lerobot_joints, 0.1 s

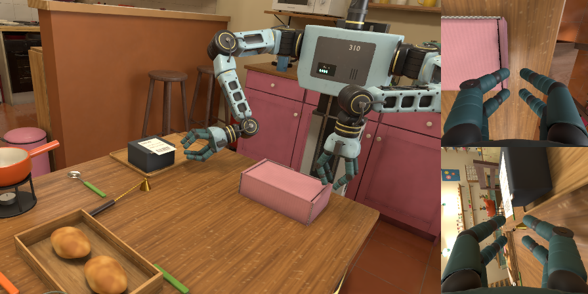R joints 88 33 -143 103 13 -91 -34, 538 -322 88, 76 -57 -31, -25 18 -95, 24, tips 18 -20 131, 19 20 131, -19 19 131, -19 -20 131. L joints 83 37 -93 93 83 -82 -37, 494 139 133, 0 0 -100, 7 100 0, 13, tips 18 15 131, 19 -15 131, -19 -15 131, -19 15 131. Torso joints 692. Base. Camera 1305 266 521, -79 -47 -39, -55 83 10
{"right_j1.pos": 88.4, "right_j2.pos": 32.9, "right_j3.pos": -143.1, "right_j4.pos": 102.7, "right_j5.pos": 12.6, "right_j6.pos": -91.5, "right_j7.pos": -33.9, "right_grip.pos": 21, "right_thumb_x.pos": 18.5, "right_thumb_y.pos": -20.0, "right_thumb_z.pos": 131.1, "right_index_x.pos": 18.6, "right_index_y.pos": 19.8, "right_index_z.pos": 131.0, "right_middle_x.pos": -18.6, "right_middle_y.pos": 19.4, "right_middle_z.pos": 130.8, "right_ring_x.pos": -18.6, "right_ring_y.pos": -19.6, "right_ring_z.pos": 130.9, "left_j1.pos": 82.5, "left_j2.pos": 36.7, "left_j3.pos": -93.4, "left_j4.pos": 93.3, "left_j5.pos": 83.5, "left_j6.pos": -82.3, "left_j7.pos": -36.8, "left_grip.pos": 12, "left_thumb_x.pos": 18.5, "left_thumb_y.pos": 15.1, "left_thumb_z.pos": 130.8, "left_index_x.pos": 18.6, "left_index_y.pos": -14.5, "left_index_z.pos": 130.8, "left_middle_x.pos": -18.6, "left_middle_y.pos": -14.7, "left_middle_z.pos": 130.9, "left_ring_x.pos": -18.6, "left_ring_y.pos": 14.9, "left_ring_z.pos": 131.1, "t1.pos": 692.1, "forward.pos": 0.0, "left.pos": 0.0, "turn_left.pos": 0.0}

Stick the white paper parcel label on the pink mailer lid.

{"right_j1.pos": 86.5, "right_j2.pos": 35.0, "right_j3.pos": -140.1, "right_j4.pos": 97.1, "right_j5.pos": 10.8, "right_j6.pos": -86.3, "right_j7.pos": -36.9, "right_grip.pos": 22, "right_thumb_x.pos": 18.5, "right_thumb_y.pos": -20.3, "right_thumb_z.pos": 130.7, "right_index_x.pos": 18.6, "right_index_y.pos": 20.2, "right_index_z.pos": 130.9, "right_middle_x.pos": -18.6, "right_middle_y.pos": 19.8, "right_middle_z.pos": 130.9, "right_ring_x.pos": -18.6, "right_ring_y.pos": -19.9, "right_ring_z.pos": 131.0, "left_j1.pos": 82.6, "left_j2.pos": 36.6, "left_j3.pos": -93.4, "left_j4.pos": 93.3, "left_j5.pos": 83.5, "left_j6.pos": -82.4, "left_j7.pos": -36.8, "left_grip.pos": 12, "left_thumb_x.pos": 18.4, "left_thumb_y.pos": 15.2, "left_thumb_z.pos": 130.8, "left_index_x.pos": 18.6, "left_index_y.pos": -14.8, "left_index_z.pos": 131.1, "left_middle_x.pos": -18.6, "left_middle_y.pos": -14.6, "left_middle_z.pos": 131.1, "left_ring_x.pos": -18.6, "left_ring_y.pos": 14.7, "left_ring_z.pos": 131.5, "t1.pos": 691.9, "forward.pos": 0.1, "left.pos": 0.0, "turn_left.pos": 0.0}
